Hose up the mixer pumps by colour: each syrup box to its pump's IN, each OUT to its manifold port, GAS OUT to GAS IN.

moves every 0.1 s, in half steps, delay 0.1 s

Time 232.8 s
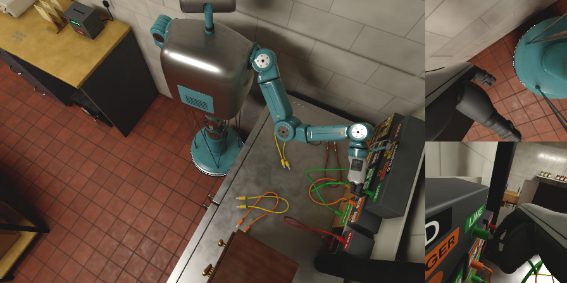C567 R620739297530582451444474422000t518537606i519553608m507544570e567749367 L441906493472566430487425435096t515512623i521394624m504394625e433788492

R521496496i503486491m500500497
R526498495m500500497
R529496495m500500497
R532498494t502513493m500500497
hold
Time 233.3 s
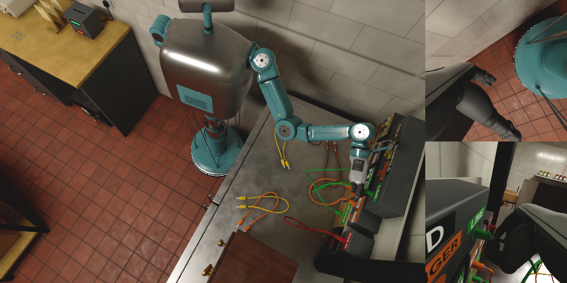C567 R621738297529582451443474422000t516538605i519554608m507544565e569748368 L440906493472566430487425435096t515512623i521394624m504394625e433788492

R530502497m500501498
hold
Rt505512494
hold
hold
R513500500499498502500t505510496i503487493m500500501
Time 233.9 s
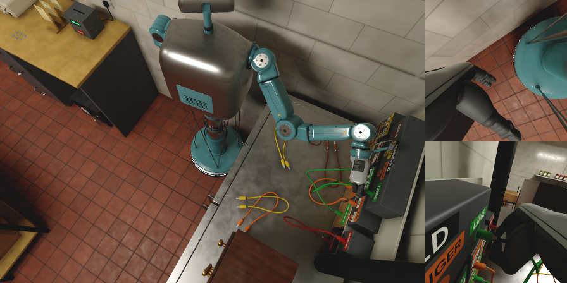C567 R622738297530582451443474422000t514539604i519554608m507545563e569748368 L440906493472566430487425435096t515512623i521394624m504394625e433788492

R503500500499500502500t504501501i501497497m500499505
R501502498t503492502i499509499m500501507
R502500501t503490501i499513500m500499509
R498488506t502488502i498513500
R489476514t501493501i499507500m499499505
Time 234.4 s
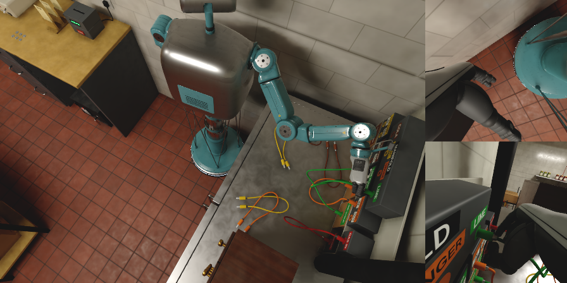C567 R622738297530582450443473422011t517529606i518566608m507543572e568748368 L441906493472566430487425435096t515512623i521394624m504394625e433788492

R487466520t500497501i499502500e514500505
R489462522i500499500e523500510
R495474514e517498508
hold
hold
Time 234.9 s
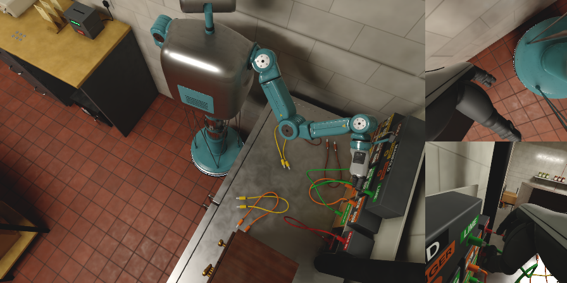C567 R619731301529582450443473422015t517526607i517568608m506543574e571748369 L441906493472566430487425435096t515512623i521394624m504394625e433788492

hold
hold
R493488530501494498500
R485478556501488498500e499520512
R486480565501478498500e502532521
R490492560504468498500t500497500i500503500
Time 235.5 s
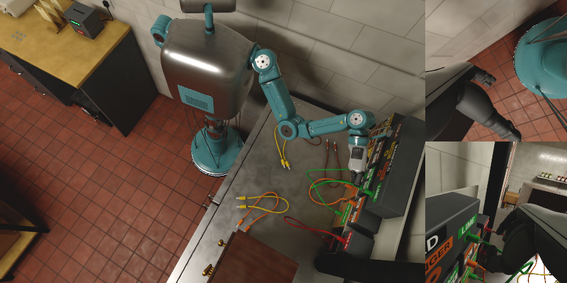C567 R617728309533581453448474419015t517526607i517568608m506543574e571752371 L441906493472566430487425435096t515512623i521394624m504394625e434788492

R495502556506464499500t499492500i499508500
R497508553504464498500t498487505i498513505
R501514551504464498500t497485511i498516513
R503516550506462499500t499488513i499513513
R505520546506462499500t499493509i500507508
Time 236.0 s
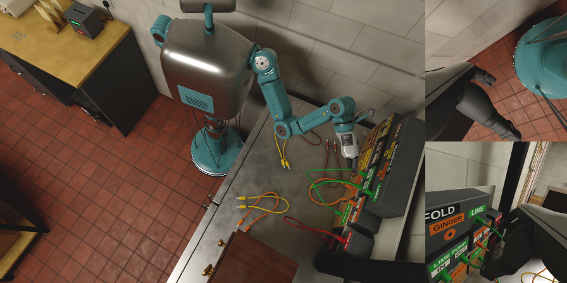C567 R617729324548582469477478405038t515511615i515584617m506543575e567760376 L441906493472566430487425435096t515512623i521394624m504394625e433788492

R505522544506464499500t499498504
R504524541506464499500e484524515
R505524539506464499500t501499500e482522514
R507526538506464499500t501498500
R507528538506462499500
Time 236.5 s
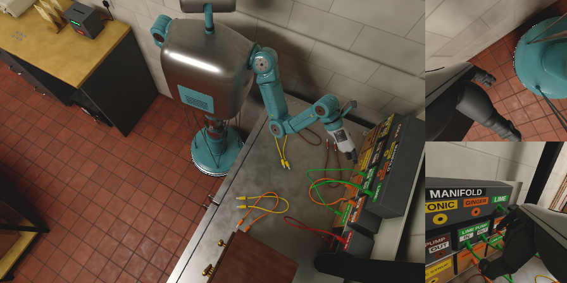C567 R619736336555583490510482402044t515507621i515588622m506543575e563767381 L441906493472566430487425435096t515512623i521394624m504394625e433788492

R508528536504462501500
R506530535504464501500e474516508
R505530534504464501500e461512498
R506532532506462502500e456510495
R506532532506462502500e455506493
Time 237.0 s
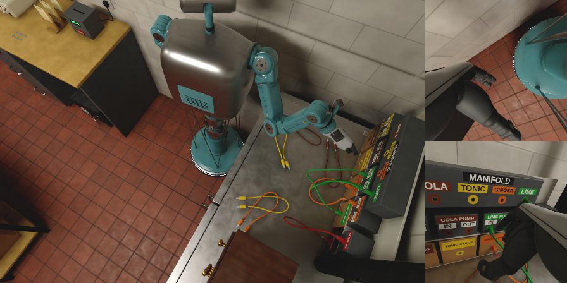C567 R621744347554583513542486410046t515505621i515588622m506543575e556771382 L441906493472566430487425435096t515512623i521394624m504394625e433788492

R506534532504464501500t499500500e452504494
R507536530503464502500e455502493
R505536529505464504500e456498492
R505538529505464504500e460496493
R505540529503462502500e474500498
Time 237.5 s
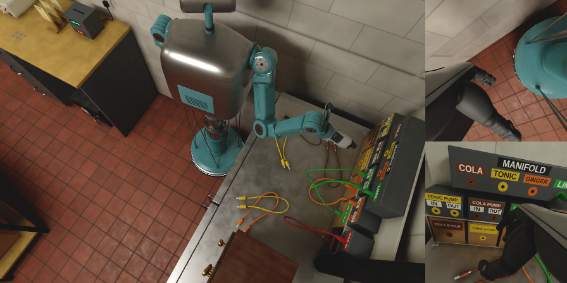C567 R622753356544584533570491429045t514506621i515588622m506543575e544771381 L441906493472566430487425435096t515512623i521394624m504394625e434788492

R504540528503462502500
R504542528505464504500
R503546525505464504500
R505548524502464504500
R504550521502464504500
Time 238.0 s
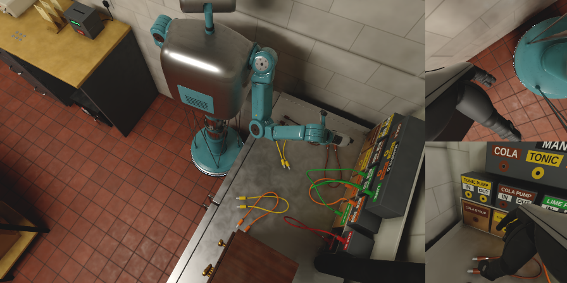C567 R623765364527583548590495457045t514506621i515588622m506543575e542772381 L441906493472566430487425435096t515512623i521394624m504394625e433788492

R503552520502464504500
R502556517502464504500
R502560514501464506500
R501568508500472503500
R499576502500482503500e506512515
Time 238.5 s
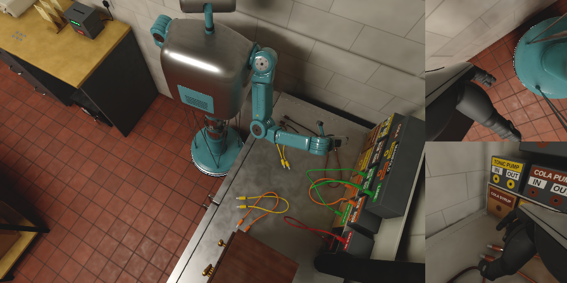C567 R623778368508583555599499486045t514506621i515588622m506543575e544772381 L441906493472566430487425435096t515512623i521394624m504394625e433788492

R496576492e509518522
R497564488e506514519
R497538490
hold
hold
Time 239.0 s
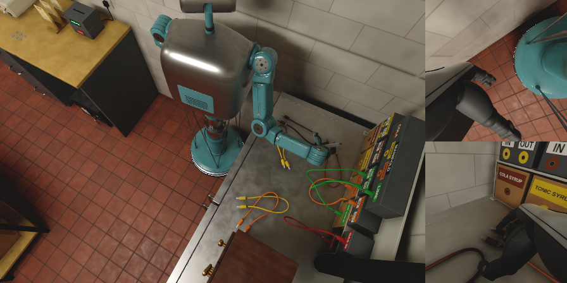C567 R622795367503583556600501494045t514506621i515588622m506543575e545775385 L441906493472566430487425435096t515512623i521394624m504394625e433788492

hold
R500500500
R500504500500498500500
R501518498501494498500
R501532496504492498500
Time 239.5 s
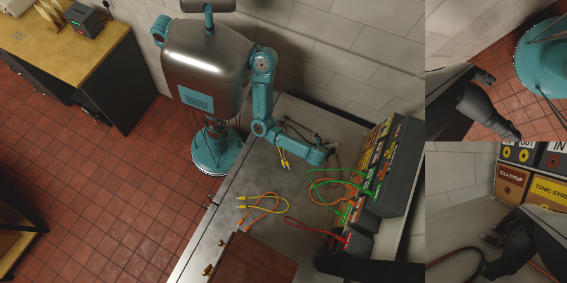C567 R622796367502583556600500495045t514506621i515588622m506543575e545775385 L441906493472566430487425435096t515512623i521394624m504394625e433788492

R501538496506492499500
R502532497504494501500
R508518499503500500500
R517506500500508500500t498500500
R522504504500512500500
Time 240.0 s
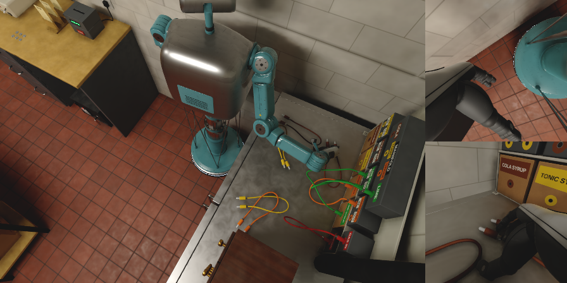C567 R624802366501581559600500498046t516505621i515588622m506543575e548774384 L441906493472566430487425435096t515512623i521394624m504394625e433788492

R522504504500514500500t499502498i500498496
R515504504500510500500t499506499i500496500
R506506505t500515498i501487500m500500497
R502506507t501526495i502476497
R500510507t503535489i504466489m501500497
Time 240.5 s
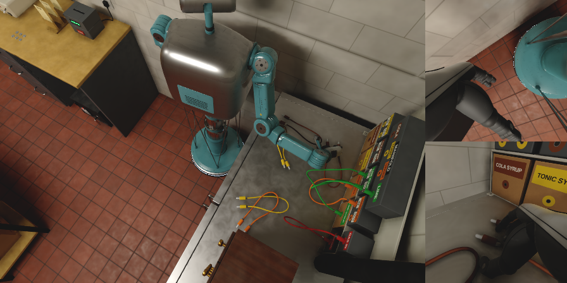C567 R627803367505581559600500491033t516514620i516580621m506543573e548775386 L441906493472566430487425435096t515512623i521394624m504394625e433788492

R501510506t504533487i504468486m501500497
R502508504t499485499i498515499m500500502
R501506506t498482489i498520492m500500503
R501506506t499477489i497525489
Rt497485493i498516487
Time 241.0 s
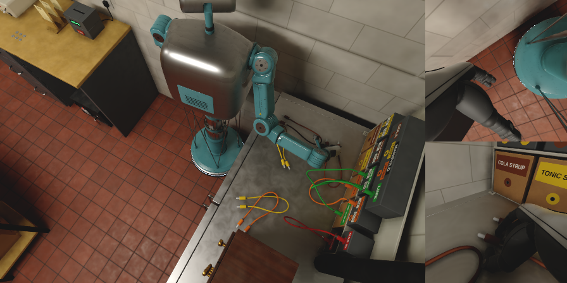C567 R627805369505581559600500491027t517519606i516577609m506543573e548776387 L441906493472566430487425435096t515512623i521394624m504394625e433788492

Rt498495500i499503497m500500501
Rt499500500i500496502
Ri500495504
hold
R500502500500502500500t501505499i501494501
